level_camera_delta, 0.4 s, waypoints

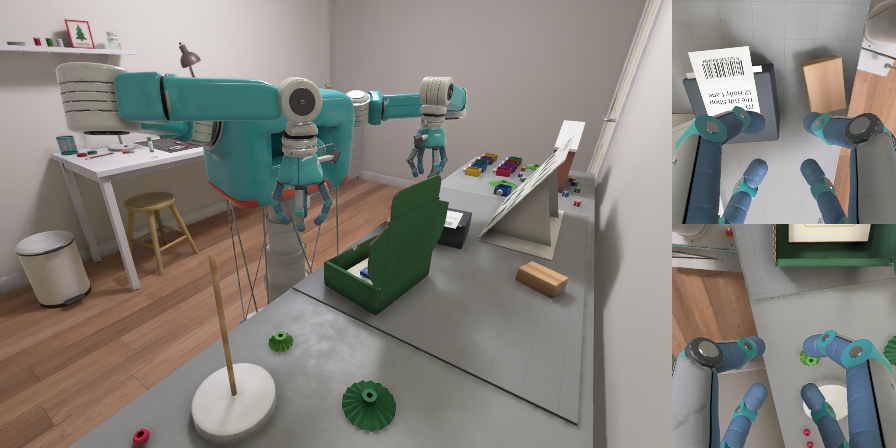R -60 264 578, 1 100 0, 2 0 -100, 43, tips 0 -28 123, 28 0 123, 0 29 123, -28 0 123. L 257 266 908, 1 100 0, -98 1 -18, 43, tips 0 28 123, 28 0 123, 0 -28 123, -29 0 123. Base. Camera 464, 1 43 90, 100 -2 0

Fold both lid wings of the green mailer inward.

R500501499500500500501t500500500i500500500m500500500r500500500 L500500499500500500501t500500500i501500500m500499500r500500500 B504500497
